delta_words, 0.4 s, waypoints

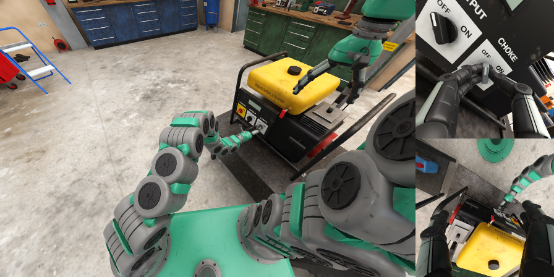R 353 248 369, 0 100 0, -92 0 38, 126, tips 0 -75 146, 12 74 147, -12 74 147. L 323 665 606, 83 0 56, 39 -71 -59, 9, tips 0 14 146, 12 -12 147, -12 -12 147. Camera 865, 0 79 62, 100 0 0

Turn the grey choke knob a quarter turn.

L right 2 away 1 tipleft 1 close 9t500468480i500524487m500524487
